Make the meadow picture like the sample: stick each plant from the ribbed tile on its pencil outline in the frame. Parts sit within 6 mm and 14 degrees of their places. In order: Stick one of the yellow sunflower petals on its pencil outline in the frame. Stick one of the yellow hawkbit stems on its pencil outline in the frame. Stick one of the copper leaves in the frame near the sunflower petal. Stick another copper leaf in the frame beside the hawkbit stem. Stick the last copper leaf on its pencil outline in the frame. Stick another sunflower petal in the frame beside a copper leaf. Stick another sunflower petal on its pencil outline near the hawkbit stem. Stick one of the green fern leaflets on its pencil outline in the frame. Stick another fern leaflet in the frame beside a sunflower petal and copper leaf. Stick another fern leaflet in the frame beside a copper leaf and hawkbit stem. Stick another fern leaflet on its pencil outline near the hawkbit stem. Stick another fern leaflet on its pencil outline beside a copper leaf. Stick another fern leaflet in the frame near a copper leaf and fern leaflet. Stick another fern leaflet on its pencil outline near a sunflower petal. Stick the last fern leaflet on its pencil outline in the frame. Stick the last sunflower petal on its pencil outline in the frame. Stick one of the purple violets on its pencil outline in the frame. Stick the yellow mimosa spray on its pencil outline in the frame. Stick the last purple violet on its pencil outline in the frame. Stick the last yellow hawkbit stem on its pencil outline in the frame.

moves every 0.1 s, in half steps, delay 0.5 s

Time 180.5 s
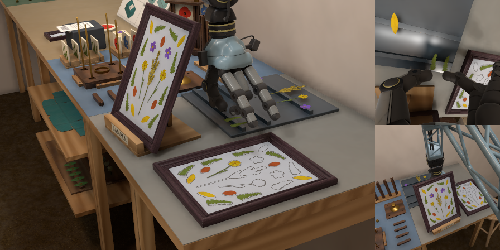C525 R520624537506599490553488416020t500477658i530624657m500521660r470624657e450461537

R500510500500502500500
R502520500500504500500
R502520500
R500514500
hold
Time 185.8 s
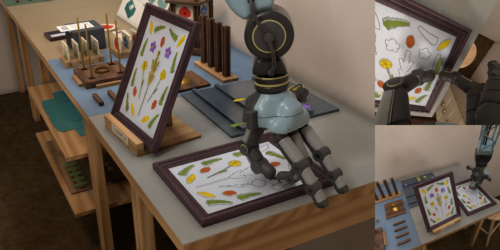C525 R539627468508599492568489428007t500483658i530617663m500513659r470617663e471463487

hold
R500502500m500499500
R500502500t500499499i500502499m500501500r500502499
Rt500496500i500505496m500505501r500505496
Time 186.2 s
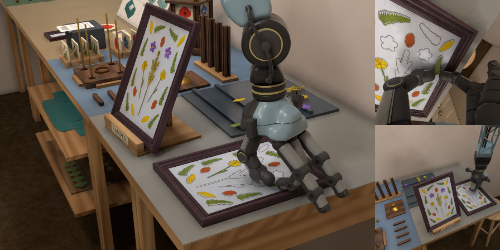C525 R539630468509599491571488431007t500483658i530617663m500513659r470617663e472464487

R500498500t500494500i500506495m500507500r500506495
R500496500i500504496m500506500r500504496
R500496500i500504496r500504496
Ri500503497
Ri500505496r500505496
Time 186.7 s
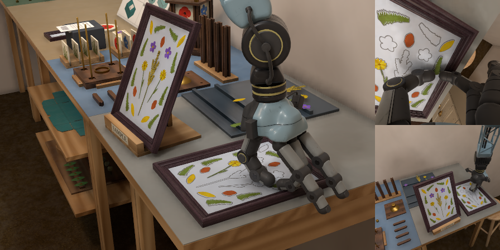C525 R539631468509599491571488430007t500483658i530619662m500513660r470619662e472464487

Ri500503497r500503497
Rr500503497
R500498502500498502500r500501499
R498498509505492505500
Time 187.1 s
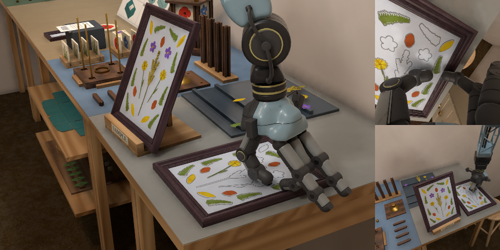C525 R539630468509599491571488430019t500478658i530621660m500520660r470621660e472464487

R496500513508486509500
R497502515510482510500
R497502517510482510500
R497502517510482510500
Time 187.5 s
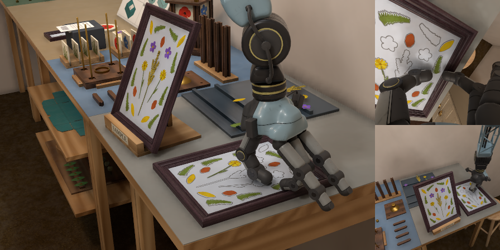C525 R539630468509599491571488431020t500477658i530624657m500520660r470624657e472464487

R497502517508484511500
R498506511505490507500
R499508504
R498506500
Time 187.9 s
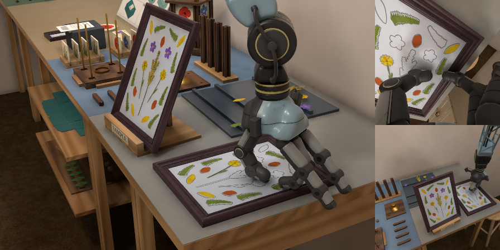C525 R538630471503600498579496438020t500477658i530624657m500520660r470625657e473465480

Rm500501501
hold
R498504500500502502500m500501502
hold
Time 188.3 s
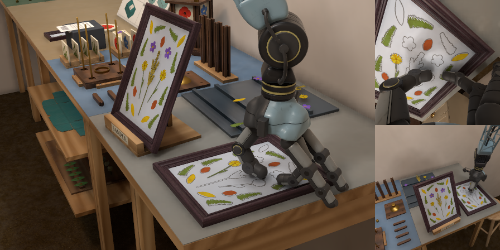C525 R538631474497600502584504446020t500477658i530624657m500520659r470625657e474467477

hold
R498494502
R499484508
R501470526500504498500
R499460549497510496500
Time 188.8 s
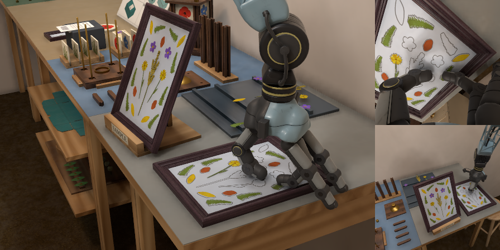C525 R538631474497600502584504446020t500477658i530624657m500520659r470625657e475467477

R494460576495516495500m500500499
R491464595495520495500
R486474602495522493500
R482480601493524493500e467482596
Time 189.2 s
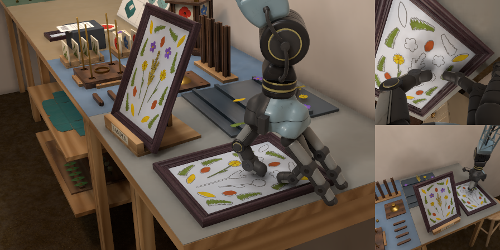C525 R538628476497600502583504445021t500477658i530624657m500521661r470625657e473464479

R474488604491524494500e467486585
R470492605493524493500e469490573
R465500600493522495500e468498579
R462510592493520495500e467506587
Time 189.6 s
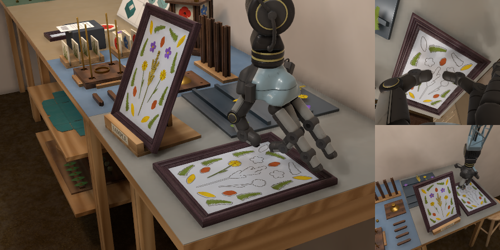C525 R536620495502600499574498433021t500477658i530624657m500521660r470625657e466458496

R467520575495514497500e476514578
R475526551498508498500e486520557
R488524525498504498500e498518531
R496518509e504512511
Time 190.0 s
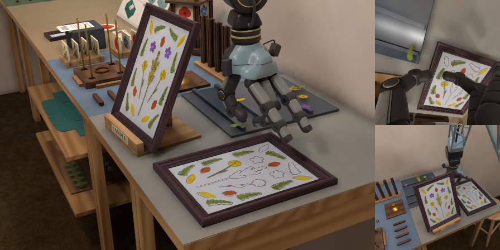C525 R529619517505600493561491421021t500477658i530624657m500521660r470625657e459456514

R498508502e504506501
Re502502500
hold
R500500500
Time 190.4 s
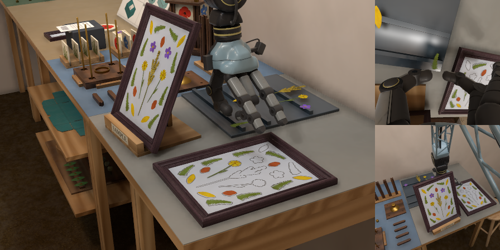C525 R524623529507599490554488417021t500477658i530624657m500521660r470625657e455459527

hold
R500510500500504500500
R500520500500506500500
R502522500
R502516500500502500500
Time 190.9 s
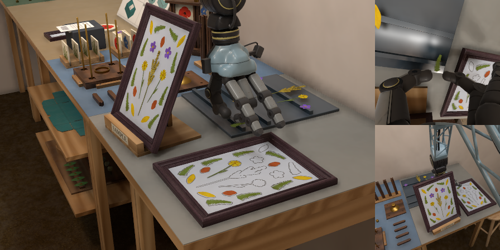C525 R523625530507599490554488417021t500477658i530624657m500521660r470625657e455460527

hold
hold
hold
R498500498t500501500m500499500
